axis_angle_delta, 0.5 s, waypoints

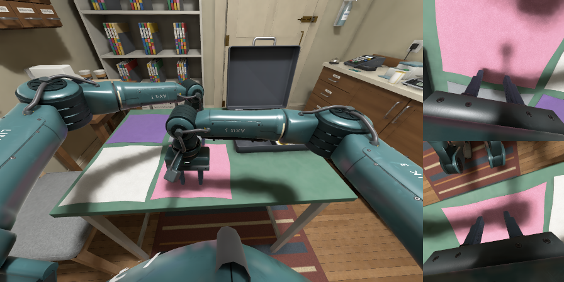R 366 94 42, -1 0 -100, -9 100 0, 44. L 548 113 41, 0 0 -100, -10 99 0, 44. Base. Head 6 40. Camera 114 8 419, 76 7 -65, 10 -100 0

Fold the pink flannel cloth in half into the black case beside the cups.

right position: 0.0 0.0 -2.7; rotation: 0.19 0.10 -0.98 0.1
left position: 0.0 0.0 -2.7; rotation: -0.17 0.95 0.28 0.1
base: 0.0 0.0 0.0
